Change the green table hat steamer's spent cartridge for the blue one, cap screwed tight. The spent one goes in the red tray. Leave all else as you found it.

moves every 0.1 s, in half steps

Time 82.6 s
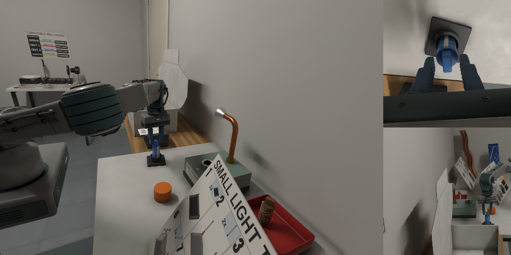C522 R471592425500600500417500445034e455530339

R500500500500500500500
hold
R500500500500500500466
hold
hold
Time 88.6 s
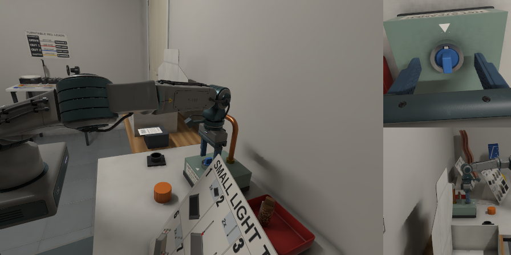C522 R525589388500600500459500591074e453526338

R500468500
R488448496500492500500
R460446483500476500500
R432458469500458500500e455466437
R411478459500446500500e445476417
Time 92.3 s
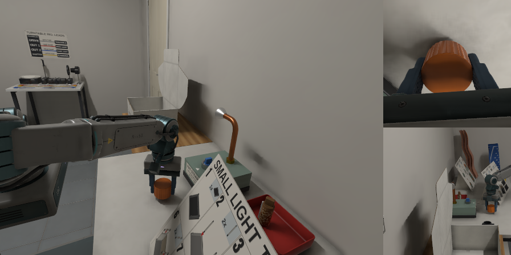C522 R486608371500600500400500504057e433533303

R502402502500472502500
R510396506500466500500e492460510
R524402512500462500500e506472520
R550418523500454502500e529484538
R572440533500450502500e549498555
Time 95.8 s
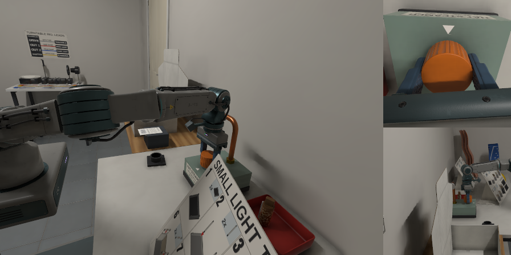C522 R524591388499600500456500590057e454530336

R500504500500606498500e494484502
R500504500500606498500
R500504500500606498500e496484504
R500504500500606498500
R500504500498606498500e496484506
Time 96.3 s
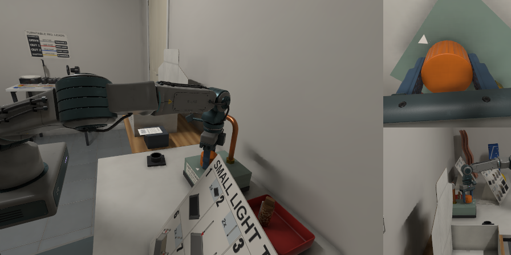C522 R524591388500600501549500587057e453525338

R500504500498606498500
R500504500498604498500
R500504500498592498500e496482508
R500504500498574498500
R500504500498544500500
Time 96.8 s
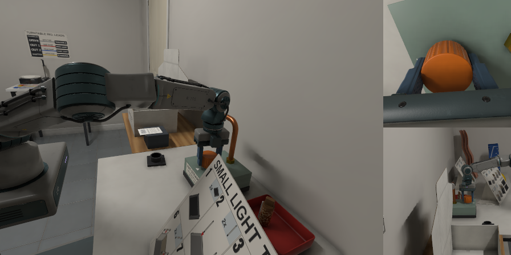C522 R524591388500600501598500521057e452521339

hold
hold
hold
R500500500500500500500
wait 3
R500500500500500500511
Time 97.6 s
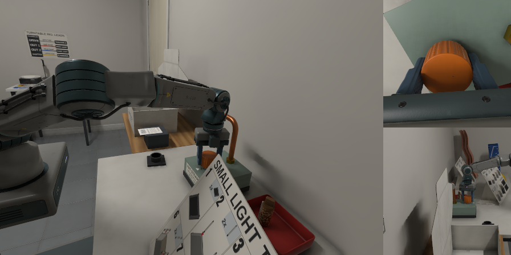C522 R524591388500600501599500514057e451520340

hold
hold
hold
R500500500500488500500
R500502500498460500500
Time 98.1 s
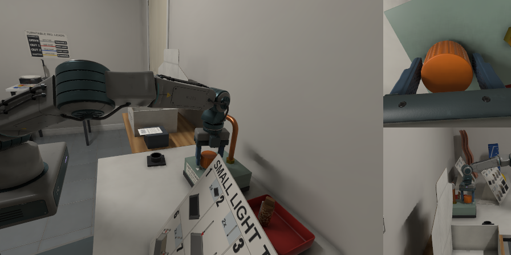C522 R524591388500600500598500521068e451520340

R500502500498430500500e504514494
R500502502500406500500
R500500500500392500500e504522488
R500500500500388500500
R500500500500386500500e504520490
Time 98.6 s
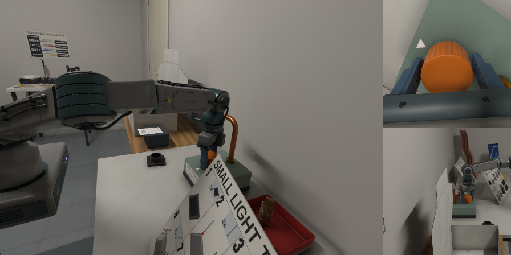C522 R524592388500600500544500590068e452525338

R500498500500386500500
R500498500500386500500e506520492
R500498500498388500500
R500502500498388502500e506522496
R500500500500386500500
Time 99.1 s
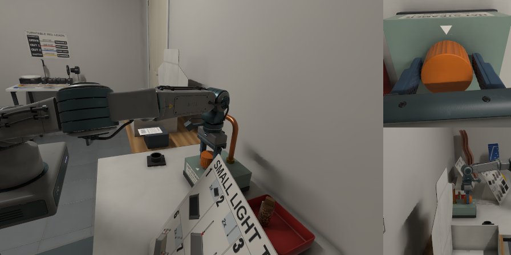C522 R524591388500600500445500584068e454529336

R500500500500386500500e504518494
R500498500500386500500
R500500500498386500500e504518496
R500500500498386500500
R500500500500386500500e504516496
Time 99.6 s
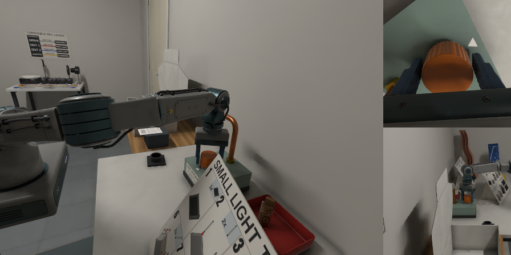C522 R525591388500600500400500495068e454534334

R500500500500386500500
R500500500498392500500e502514498
R500498500498408500500
R498500502500430500500
R500500500500464500500
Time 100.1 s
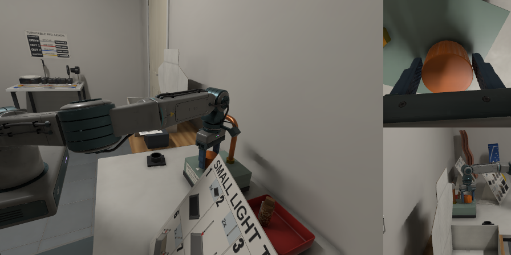C522 R524591388500600500435500424068e455536334

hold
R500500500
R500500500500500500500
hold
R500500500
R498500500500500500460
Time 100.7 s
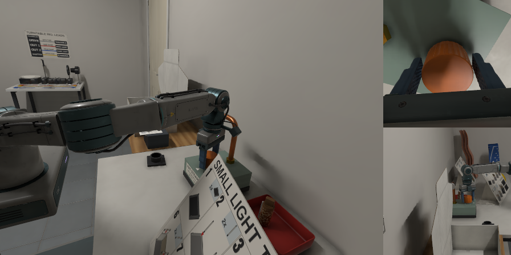C522 R524591388500600500436500423067e455536334

R498498500500500500460
R500498500500500500490
R500498500500500500490
R500498500500512500490e502506500
R500498500500540500500
R500500500500570500500
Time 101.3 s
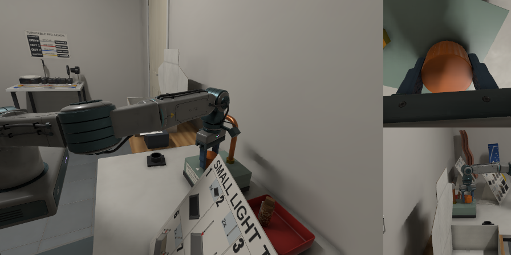C522 R524591388500600500427500432057e455537334

R500500500500594500500e498490502
R500500500502608500500
R500500500502612498500e498488500
R500500500500614498500
R500500500500614498500e496488502
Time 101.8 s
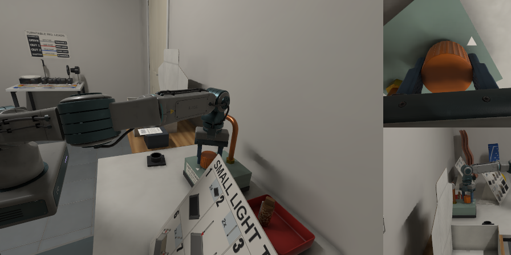C522 R524591388500600500402500520057e454533335

R500500500500614498500
R500500500500614498500e496486502
R500500500500614498500
R500500500500614498500e496484502
R500500500500614498500
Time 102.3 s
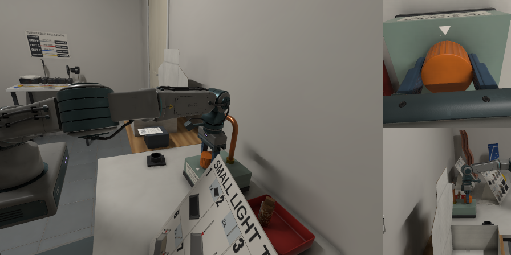C522 R524592388499600500467499595057e454529336

R500500500500614498500e496482504
R500500500498614498500
R500502500498614498500e496482508
R500502500498612498500
R500502500498612498500e496480510
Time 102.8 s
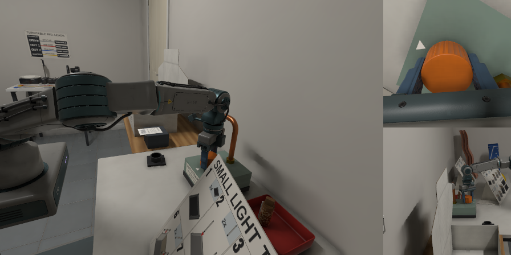C522 R524592388500600501565500576057e452524338

R500502500498608498500
R500502500498594500500e496484510
R500502500498570500500
R500502500498538500500
hold
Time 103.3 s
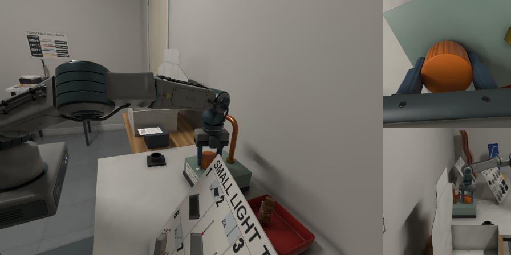C522 R524592388500600501599500515057e451521340

hold
R500500500498498500511
hold
R500500500498500500500
hold
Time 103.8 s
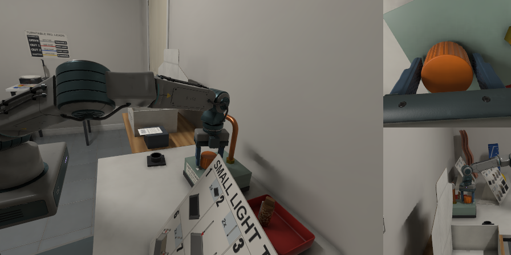C522 R524592388500600500599500514068e451520340

R500500498500498500500
R500500500500474500500
R500500500500444500500e504514492
R500500500500416500500
R500500500500398500500e504520488
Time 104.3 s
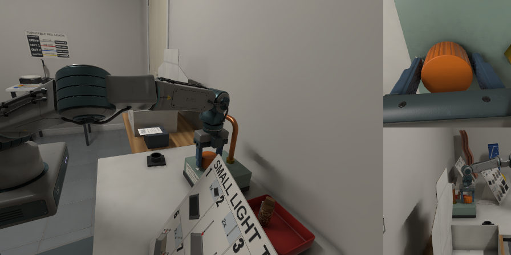C522 R524592388500600500588500548068e452522339

R500500500500388500500
R500500500498386500500e506524490
R500500500498386500500
R500500500500388502500
R500498500500388502500e504520494
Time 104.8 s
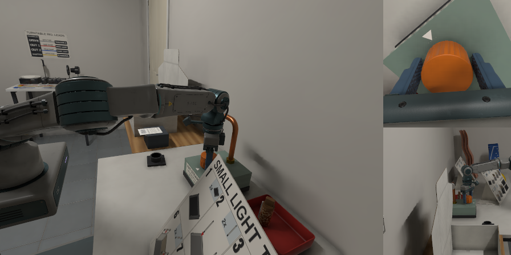C522 R524592388500600500504500600068e453527336

R500500500500386500500
R500500500500386500500e504520492
R500500500498386500500
R500500500498386500500e504518496
R500500500500386500500
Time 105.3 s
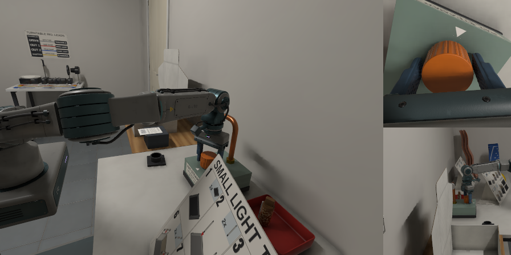C522 R524592388500600500416500554068e454532335

R500500500500388500500e504516496
R500498500500386500500
R498500500498386500500e502514496
R500500500498388500500
R500500500500400500500e504514498
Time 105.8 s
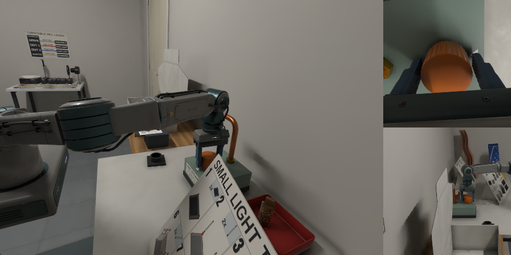C522 R524592388500600500410500456068e455536334

R500498500500414500500
R500500498500446500500
R500500500
R500500502500496500500
hold
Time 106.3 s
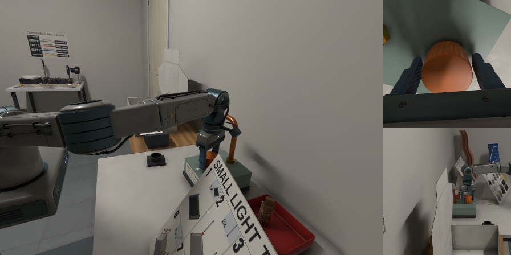C522 R524592388500600500436500423068e455537334

R500500500
R500500500500502500460
R500500500500500500460
R500500500500500500490
R500500500500500500490
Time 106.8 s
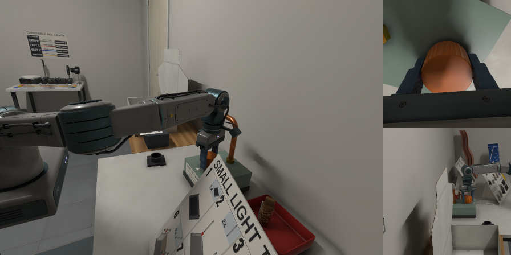C522 R524592388500600500436500423057e455537334

R500500500500502500490
R500500500500526500500e500502500
R500500500500556500500
R500500500500584500500e498492502
R500500500500602500500
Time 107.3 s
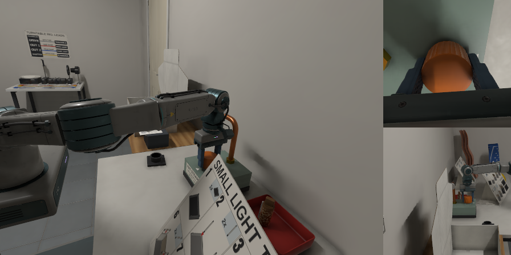C522 R524592388500600500409500459057e455536334

R500502500500610500500e498492502
R500502500500614500500
R500502500502614500500e498488502
R500502500502614498500e496486500
R500502500500614498500
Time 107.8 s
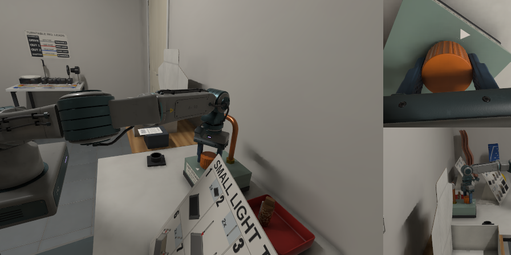C522 R524592388500600500418500558057e454533335

R500502500500614498500e496486502
R500502500500614498500
R500502500500614498500e496486502
R500502500500614498500
R502502500500614498500e496484504
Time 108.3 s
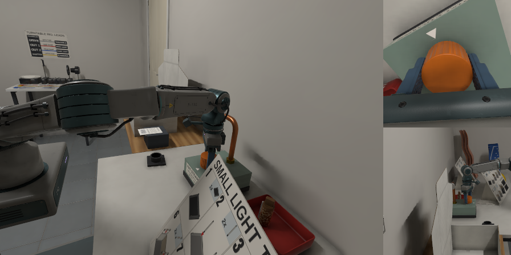C522 R524592388499600500508500600057e453528336

R502502500500612498500
R502502500500612498500e496482506
R500502500498614498500
R500502500498614498500e496482508
R500502500498602498500
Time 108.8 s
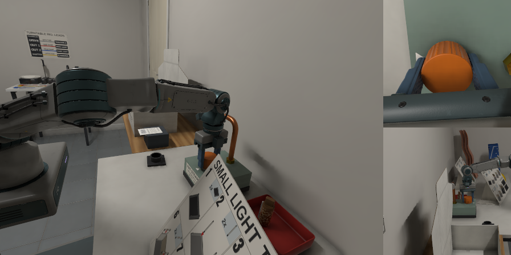C522 R524592388500600501590500544057e452524338

R500502500498584498500
R500502500498552498500
R500502500498522498500
hold
hold
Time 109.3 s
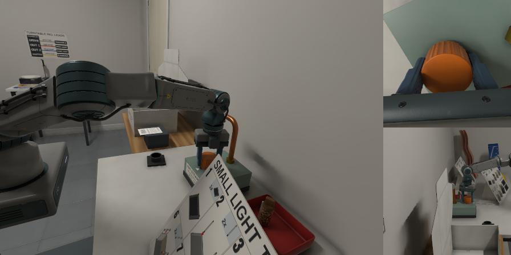C522 R524592388500600501599500514057e452521340

R500502498498498498511
hold
hold
hold
R502500500500498500500
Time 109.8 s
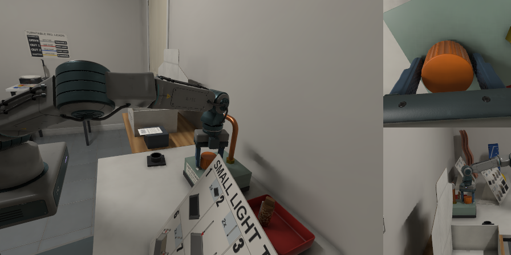C522 R524593388500600500599500514068e452521340

R500500500500476500500e504512494
R500500502500444500500
R500498500500416500500
R500500500500398500500e504518490
R500500500500388500500
